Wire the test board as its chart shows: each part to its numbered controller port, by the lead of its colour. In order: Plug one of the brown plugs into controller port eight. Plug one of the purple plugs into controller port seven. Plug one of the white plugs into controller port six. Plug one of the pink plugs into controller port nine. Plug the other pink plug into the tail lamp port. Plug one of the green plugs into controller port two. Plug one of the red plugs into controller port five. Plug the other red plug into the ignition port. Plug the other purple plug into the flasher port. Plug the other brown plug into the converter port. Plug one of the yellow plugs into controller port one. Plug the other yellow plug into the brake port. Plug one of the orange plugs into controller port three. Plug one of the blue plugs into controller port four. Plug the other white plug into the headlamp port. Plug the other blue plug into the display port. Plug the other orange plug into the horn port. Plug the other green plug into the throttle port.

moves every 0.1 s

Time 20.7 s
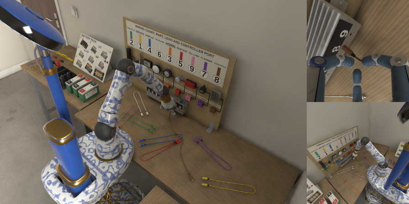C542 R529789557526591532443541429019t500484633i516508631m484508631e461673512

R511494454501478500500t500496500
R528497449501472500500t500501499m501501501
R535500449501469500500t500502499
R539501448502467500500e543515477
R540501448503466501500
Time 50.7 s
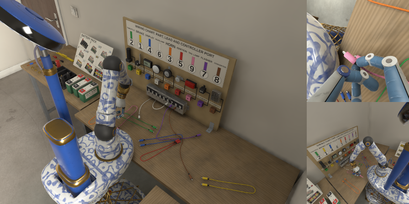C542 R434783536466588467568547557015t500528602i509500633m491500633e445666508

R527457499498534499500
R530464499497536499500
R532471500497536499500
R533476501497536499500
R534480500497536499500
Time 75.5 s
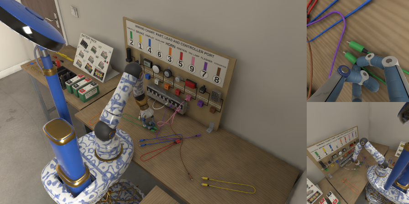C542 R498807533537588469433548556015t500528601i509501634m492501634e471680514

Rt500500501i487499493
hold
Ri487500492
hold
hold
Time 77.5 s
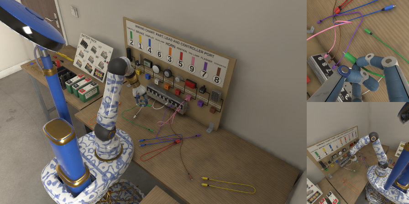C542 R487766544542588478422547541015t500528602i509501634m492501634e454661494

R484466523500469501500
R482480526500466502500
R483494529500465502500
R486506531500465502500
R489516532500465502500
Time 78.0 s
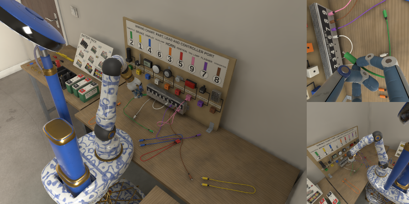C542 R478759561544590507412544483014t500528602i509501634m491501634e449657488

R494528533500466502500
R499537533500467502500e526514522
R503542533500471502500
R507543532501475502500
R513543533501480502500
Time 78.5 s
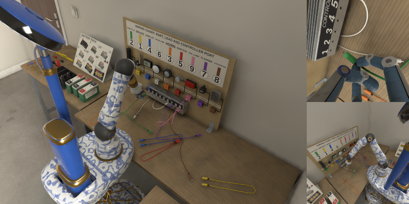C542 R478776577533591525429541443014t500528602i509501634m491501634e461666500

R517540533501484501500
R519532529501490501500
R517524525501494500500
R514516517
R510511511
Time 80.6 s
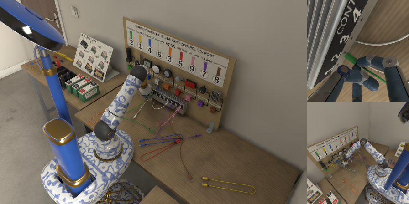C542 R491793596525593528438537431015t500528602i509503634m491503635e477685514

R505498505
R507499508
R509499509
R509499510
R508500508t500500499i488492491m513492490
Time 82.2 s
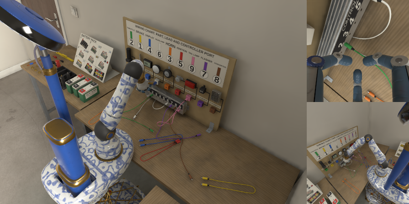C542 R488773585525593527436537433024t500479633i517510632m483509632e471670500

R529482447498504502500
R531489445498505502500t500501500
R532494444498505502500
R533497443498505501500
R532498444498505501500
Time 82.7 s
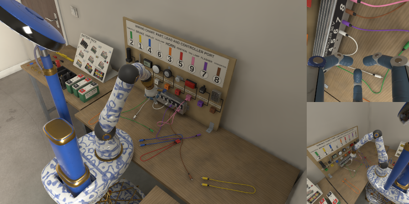C542 R503767556525594523430534437022t500481633i517510633m484509633e467661479

R531500444498506502500e496493469
R532501444498506502500
R532502444498505502500
R531503444498505501500
R531504445498505501500
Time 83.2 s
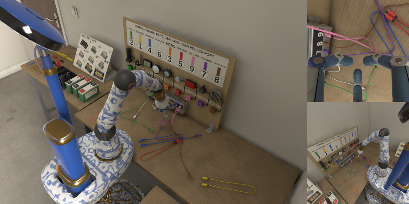C542 R519768527524595519423530444022t500481633i517510633m484509633e465658464

R531508445498505501500
R530514448498504501500e518510469
R523529459498504501500e529516473
R515542472499504501500
R506546488499503501500
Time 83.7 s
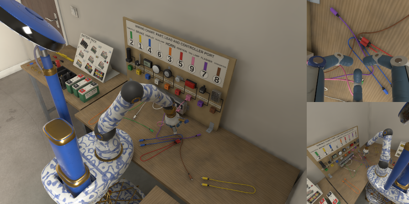C542 R532780503523596515418527449022t500481633i517510633m484509633e476664452

R501541497499502500500
R500531500
R499520501
R499509501
hold
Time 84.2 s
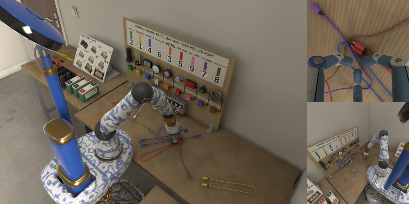C542 R532794502523596514417527450022t500481633i517510633m484509633e484669458

hold
hold
Rt500511507
Rt500516501
Rt500522491
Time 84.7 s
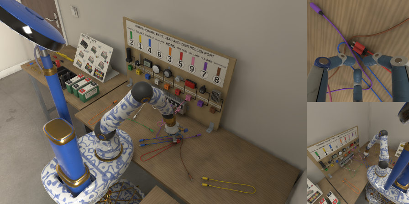C542 R532794502523596514417527450017t500489637i517510633m484509633e484669458

Rt500524484
Rt500522482
Rt500520480
Rt500517480
hold
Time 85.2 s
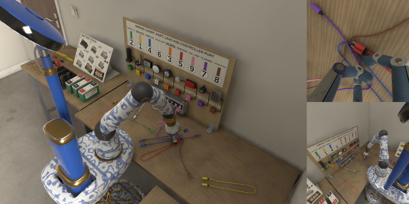C542 R532794502523596514417527450025t500523610i517510633m484509633e484669458

hold
Ri491495502m509495502
hold
Ri491495502m509495502
Ri491495501m509495501
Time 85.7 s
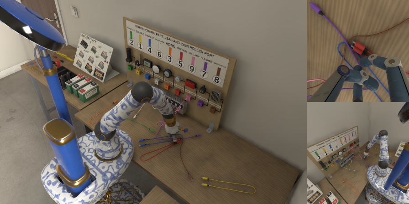C542 R532794502523596514417527450017t500528602i510506635m491505635e484669458

Ri491495500m509495500
Ri491495500m509495500
Ri493496501m507497501
Rt500500499i494498502m505499502
Rt500500498i496500502m503501503
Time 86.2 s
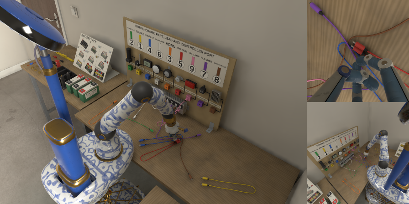C542 R532794502523596514417527450011t500528602i506501641m494501641e484669458

Ri498501503m501502503
Ri499502503m501502503
Rt500500501
R500501499
R497507493t500500502
R495513486
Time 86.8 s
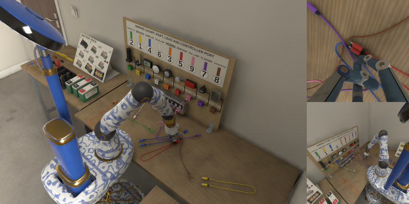C542 R531796500523596514417527450013t500528602i507503646m493503646e484669458

R494516483500499501500
R494517484
R497514490t500500498
R499509497499500500500
R499505499
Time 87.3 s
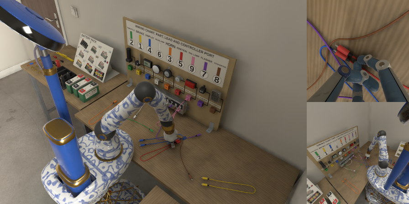C542 R530804494522597514417525450013t500528601i507503646m493503646e487671461

R500502500
Rt500500501
R500500500
hold
Rt500500501
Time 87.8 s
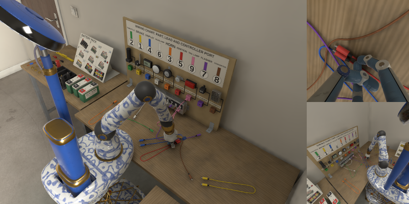C542 R529804494522597513417525450013t500528602i507503646m493503646e487671462

hold
hold
R500501500500499499500t500500499
Rt500500498
hold
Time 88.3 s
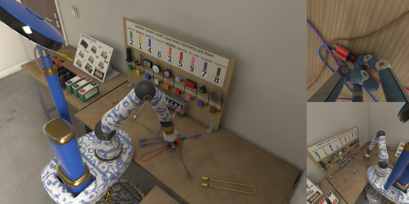C542 R530804494522597513418526449013t500528601i507503646m493503646e487671463

R500500500
R500501500t500500501
R501501498
R503500495t500500502
R506501491i497499499m503501499
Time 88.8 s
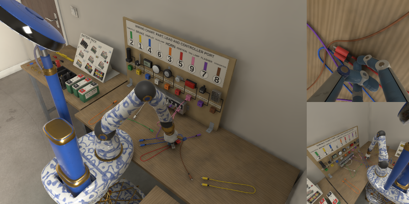C542 R530804493522597513418526449013t500529602i506503646m493503646e487671462

R508501488i498500499
R509500486
R510500486t500500498m505502498
R508501489i497501499m506503498
R505501492m506503498
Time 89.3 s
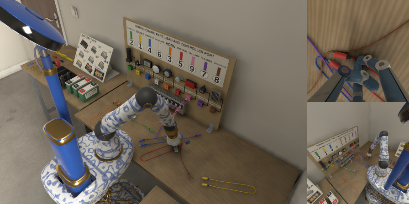C542 R534804487522597514418526449012t500528601i506503645m494503645e489673454

R503500495i496500499m506503498
Rt500500501m507502498
Ri495499499
Ri495499498
Rt500488516i495497488m505498488
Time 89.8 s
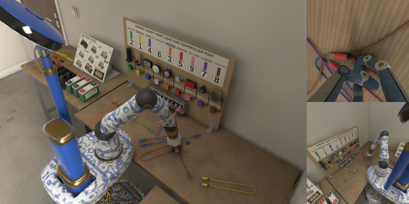C542 R535804486522597514418526449012t500529602i505504646m494504646e489673452

R501496500t500467529i504502486m497502486
R501490501t500464526i509505483m491505483
R501483504t500468515i514509484m486510484
R501481507i510508494m490508494
R502483510t500486504i504503502m496503502
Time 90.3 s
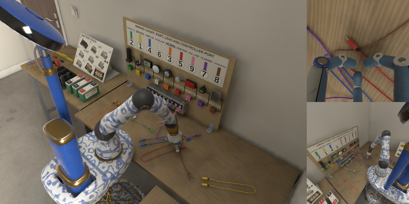C542 R535798487523597513418526449018t500488631i517509626m483510626e485671449

R503487510501501501500t500493502i499500506m500500506
R503491509i498499505m502499505
R502495505
R500497503
R500499501
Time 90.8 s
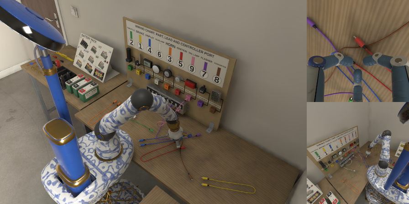C542 R536794491522597514417526450023t500481633i517510633m483510633e484671448

hold
hold
Rt500511507
Rt500516501
Rt500522491
Rt500524484
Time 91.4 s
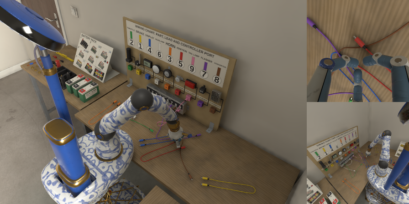C542 R536794491522597514417526450012t500496634i517510633m483510633e484671448

Rt500522482
Rt500520480
Rt500517480
hold
hold
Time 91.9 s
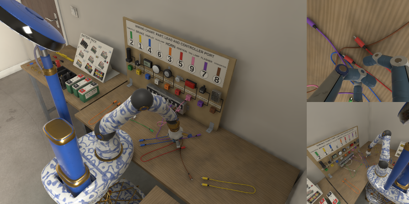C542 R536794491522597514417526450027t500525607i517510633m483510633e484671448

R504505498502504496500
R507511496504508492500
R506512496504508492500
R504510497504507494500e492494568
R505507496503507493500e489499577
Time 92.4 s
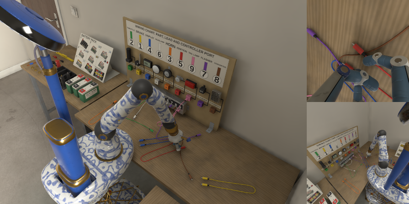C542 R539799489533593517416537460029t500529602i517510633m483510633e484668466

R508505497503509491500e491507573
R511506495503510489500e497514559
R510508495501507491500t500500499
R505510497t500500498
R501509499t500500499
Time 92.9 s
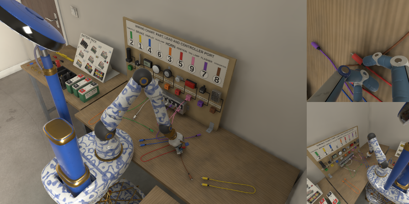C542 R543803488546588516417548472029t500528602i517510633m483510633e483674491

R500507500
R500504500t500500501
R500502500t500500501
Rt500500501
hold
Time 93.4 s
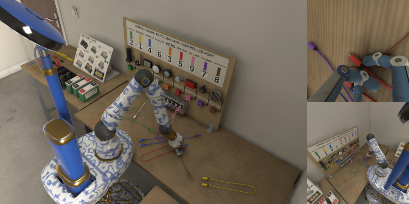C542 R543806488546587515417549472029t500529602i517510633m483510633e485676493

hold
Ri491495502m508495502
Rt500500499i490494499m510494499
Ri489494498m511494498
Ri488493494m512493494
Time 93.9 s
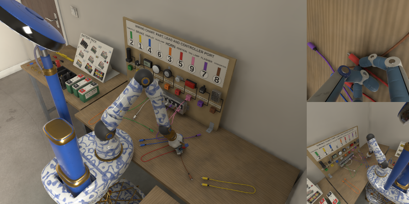C542 R543806488546587515417549472019t500529602i510505634m489505634e485676493

Ri487494492m513494493
hold
Rt500500501i487498492m513498492
Ri487500493
hold
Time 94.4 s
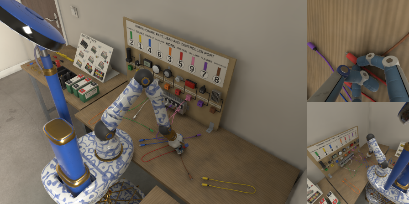C542 R543806488546587515417549472017t500529602i510501634m490502635e485676493

hold
Ri493500497m507499496
Ri500499500m500499500
R500498499t500499501i501500500m499500500
R500496499t500498502i502501500m498501500
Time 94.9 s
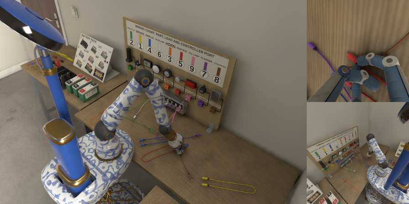C542 R543805488546587515417549472017t500528602i510500634m490501635e484676493

R500491500t500497502i503502500m497502500
R498488501500500502500t500481516i505506499m495505499
R495488503499500506500t500471522i508509499m492508499
R492490504498500510500t500464523m494507499
R491490503497499511500t500474513i503504499m497504499e501486443
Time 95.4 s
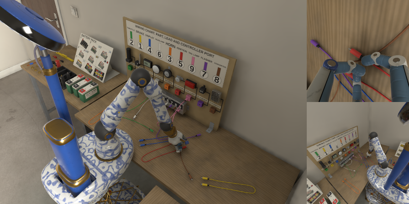C542 R540801489539591514414542471010t500501624i517508633m483508633e481670484

R494490501496499508500t500482507i499501499m501501499e506492430
R498488501497500506500t500490504e508499429
R498488502498500506500e506504443
R496490502499500507500i499500500
R496494503499500506500
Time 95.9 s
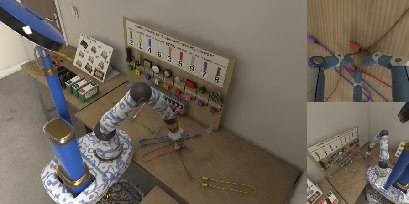C542 R538794489528596509409529469022t500482633i517509632m483509633e483668455

R497497502
R498499501500499502500
R499499500
hold
hold
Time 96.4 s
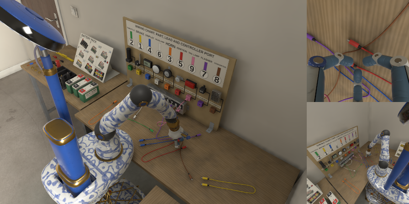C542 R537793490524597509409526468022t500481633i516509632m483509633e483669452

hold
Rt500505504
Rt500513504
Rt500519496
Rt500524485
Rt500523483
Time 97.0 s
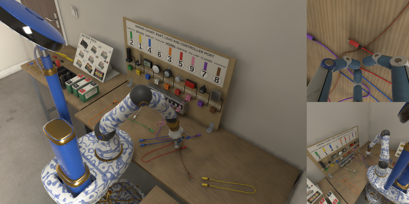C542 R537793490524597509409526468010t500501630i516509632m483509633e483669452

Rt500521481
Rt500518480
Rt500514483
hold
hold
